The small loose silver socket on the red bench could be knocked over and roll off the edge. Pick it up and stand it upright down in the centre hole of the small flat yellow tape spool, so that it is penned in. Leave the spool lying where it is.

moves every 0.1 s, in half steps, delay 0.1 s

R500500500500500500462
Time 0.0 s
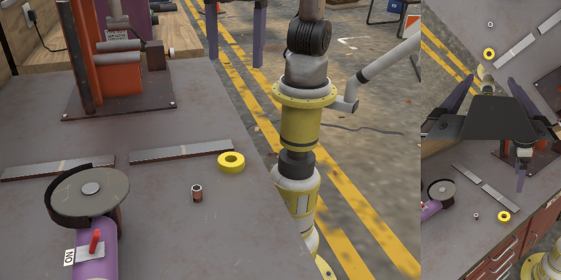C532 R509555404500600500418500558080e551476461

R499502496
R494506489
R484516473
R473526451
R465538436
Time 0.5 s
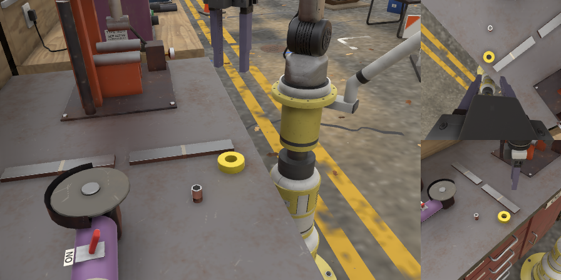C532 R506559397500600500418500558042e546478455

R462546430
R460552429
R460556431
R463562436
R466570440
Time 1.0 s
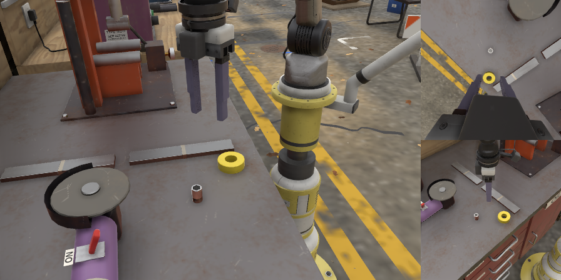C532 R495574378500600501418500558042e534488435

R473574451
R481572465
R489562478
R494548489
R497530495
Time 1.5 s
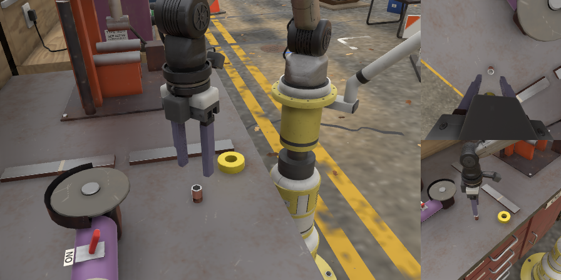C532 R490591370500600500418500558042e527498425

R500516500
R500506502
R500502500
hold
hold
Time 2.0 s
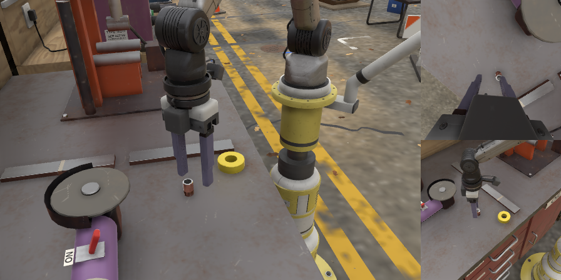C532 R490594370500600500418500558042e526499424

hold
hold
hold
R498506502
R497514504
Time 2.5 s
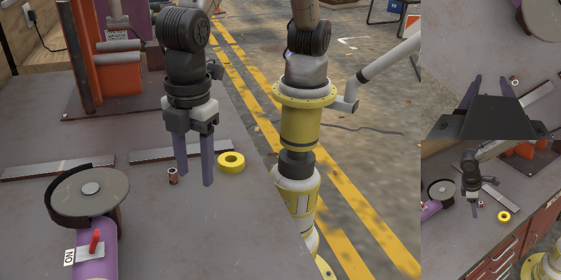C532 R490594370500600500418500558042e526499424

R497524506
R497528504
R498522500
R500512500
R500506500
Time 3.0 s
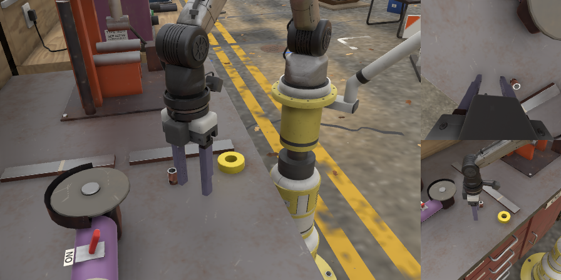C532 R490600370500600500418500558042e525501423

hold
hold
hold
R500490500
R497478504
R483468518
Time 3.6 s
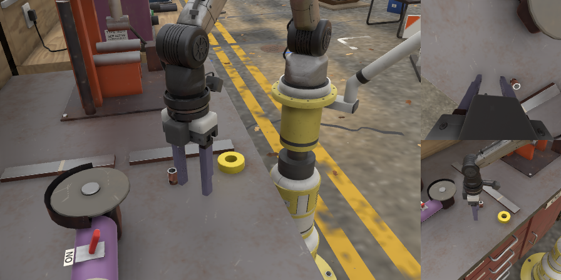C532 R490599370500600500418500558042e525501423

R469466534
R459482546
R456504552
R466524539
R481534521
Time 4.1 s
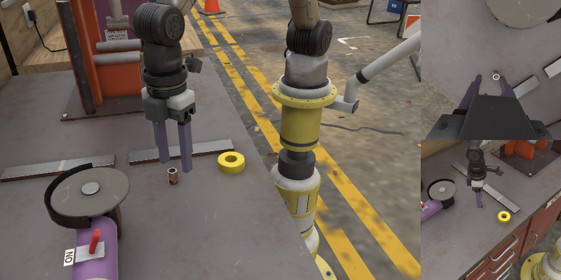C532 R480595381500600500418500558042e522497430

R493530509
R498516502
R500506500
hold
hold
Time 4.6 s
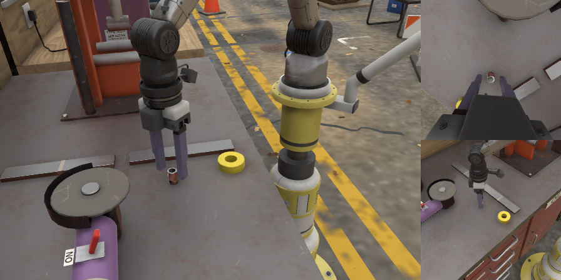C532 R478600383500600500418500558042e520499429

R500500500500500500460
R500500500500500500460
R500500500500500500464
hold
hold
hold
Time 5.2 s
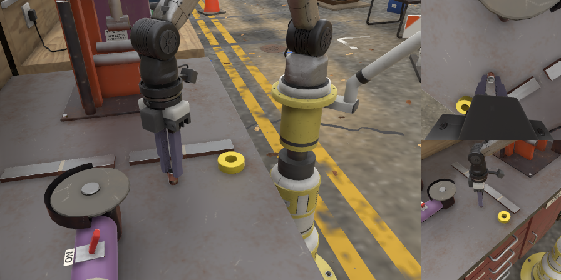C532 R479600383500600500418500558018e520499429

R500496500
R500488500
R512470504
R528448512
R551446522
R578464530
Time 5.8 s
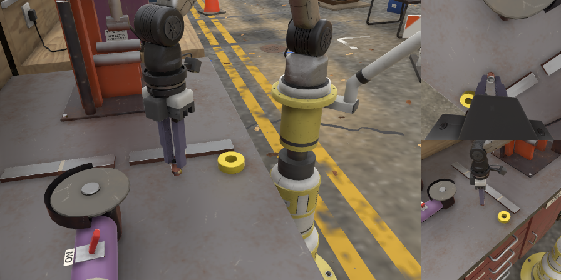C532 R481594384500600500418500558018e523495432

R588486535
R584500535
R569512528
R548520519
R527518510
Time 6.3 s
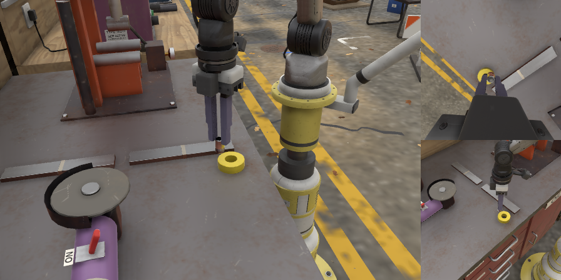C532 R503590393500600500418500558018e537486442

R512512504
R502506500
hold
hold
R500500500
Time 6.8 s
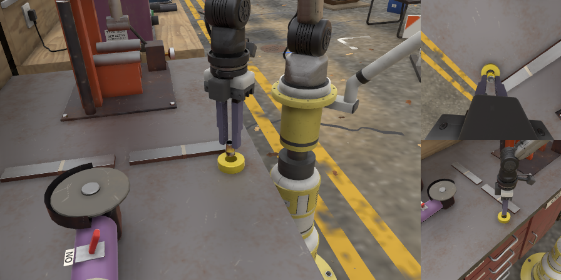C532 R506593394500600500418500558018e538486442

hold
R500502500
R500506500
R502510502
R502512502
R500512500
R500512500
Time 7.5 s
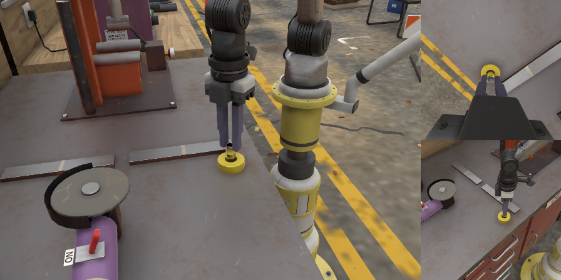C532 R506595394500600500418500558018e538486441

R500510500
R500510500
R500510500
R500512500
R500512500
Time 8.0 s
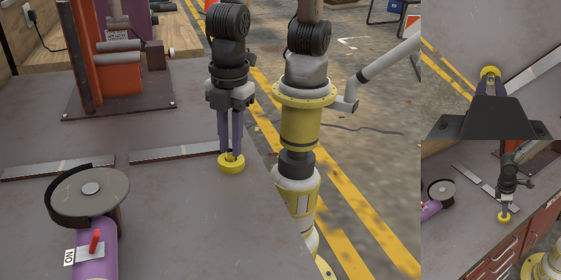C532 R506598394500600500418500558018e537488440

R500510500
R500506500
hold
hold
R500500500500500500532
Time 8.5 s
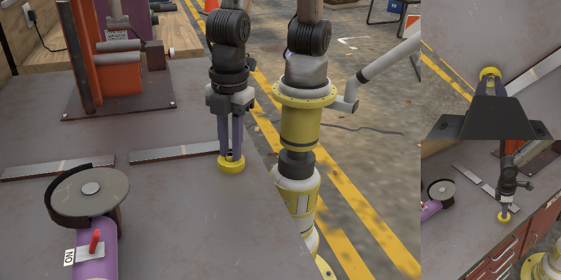C532 R506600394500600500418500558018e536488439

hold
hold
hold
hold
hold
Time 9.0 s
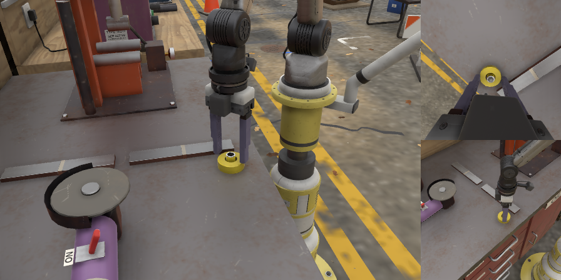C532 R506600394500600500418500558050e536488439

R500496500
R500488500
R500464500
R500432500
R498412498
R500410500
